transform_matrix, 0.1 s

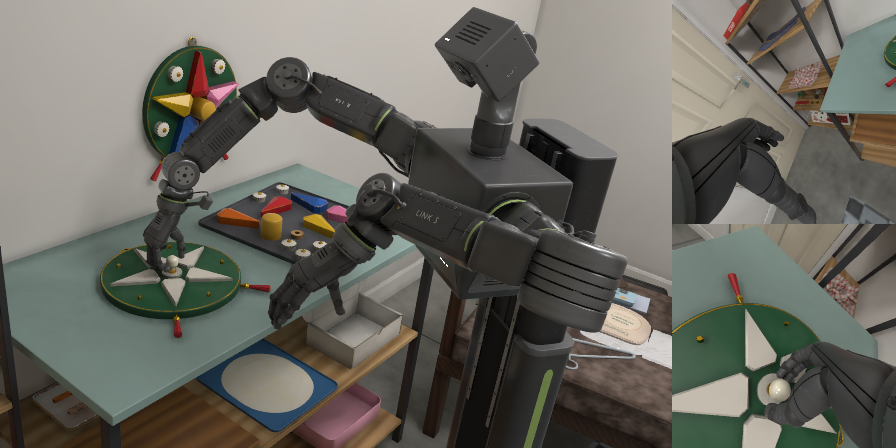R 549 -356 52, -31 -16 -94, 82 45 -35, 33, tips 12 16 105, 20 62 105, 6 62 105, -9 34 55, -18 33 49. L 408 179 258, 0 0 -100, -100 0 0, 81, tips 13 10 103, 18 -89 104, 3 -90 105, -11 -90 102, -24 -88 86. Base. Camera 684 1003 831, -31 -84 -44, -95 30 10
right matrix: -0.479 0.822 -0.307 0.549 0.878 0.450 -0.164 -0.356 0.003 -0.348 -0.938 0.052; gripper: 0.033; thumb: 0.012 0.016 0.105; index: 0.020 0.062 0.105; middle: 0.006 0.062 0.105; ring: -0.009 0.034 0.055; little: -0.018 0.033 0.049
left matrix: 0.001 -1.000 -0.003 0.408 -1.000 -0.001 0.000 0.179 0.000 0.003 -1.000 0.258; gripper: 0.081; thumb: 0.013 0.010 0.103; index: 0.018 -0.089 0.104; middle: 0.003 -0.090 0.105; ring: -0.011 -0.090 0.102; little: -0.024 -0.088 0.086
base: 0.000 0.000 0.000

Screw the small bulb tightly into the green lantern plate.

right matrix: -0.677 0.692 -0.251 0.550 0.736 0.635 -0.234 -0.356 -0.003 -0.343 -0.939 0.053; ring: -0.009 0.034 0.056; little: -0.018 0.033 0.050
left matrix: 0.001 -1.000 -0.001 0.408 -1.000 -0.001 0.000 0.178 0.000 0.001 -1.000 0.259
